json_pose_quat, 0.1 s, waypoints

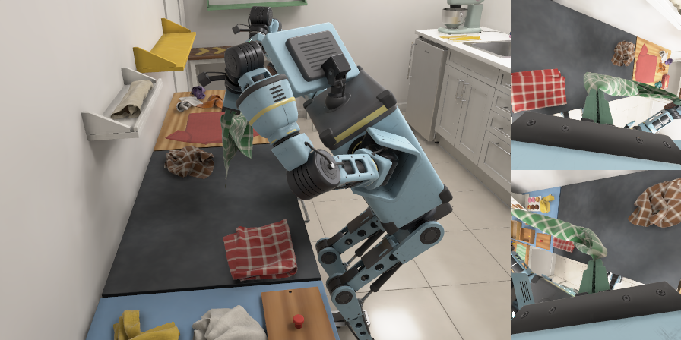R 410 -224 1217, 25 50 -83, 40 -83 -38, 2. L 497 236 1215, 23 -52 -82, -19 -85 49, 2. Base. Camera 478 1302 1600, -4 -88 -46, -100 6 -4
{"right": {"position": [0.410, -0.224, 1.217], "rotation": [0.232, -0.942, -0.170, -0.173], "gripper": 0.002}, "left": {"position": [0.497, 0.236, 1.215], "rotation": [0.267, 0.952, -0.061, 0.136], "gripper": 0.002}, "base": [0.000, 0.000, 0.000]}

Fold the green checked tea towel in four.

{"right": {"position": [0.406, -0.234, 1.209], "rotation": [0.227, -0.935, -0.209, -0.174], "gripper": 0.000}, "left": {"position": [0.502, 0.244, 1.207], "rotation": [0.269, 0.952, -0.076, 0.127], "gripper": 0.000}, "base": [0.000, 0.001, 0.000]}
